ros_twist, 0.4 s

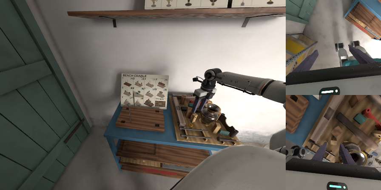R 343 -626 138, 0 0 -100, -21 -98 0, 52. L 299 230 348, 0 0 -100, 0 -100 0, 128. Base. Head -33 35. Camera 144 -48 601, 69 -45 -58, -54 -84 0

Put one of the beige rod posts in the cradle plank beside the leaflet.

right_twist: {linear: {x: -0.007, y: -0.005, z: -0.109}, angular: {x: 0.01, y: 0.02, z: 0.13}}
right_gripper: {position: 0.052}
left_twist: {linear: {x: 0.000, y: 0.000, z: 0.000}, angular: {x: 0.00, y: 0.00, z: 0.00}}
left_gripper: {position: 0.128}
cmd_vel: {linear: {x: 0.000, y: 0.000}, angular: {z: 0.000}}
head: {pan: 0.00, tilt: 0.00}
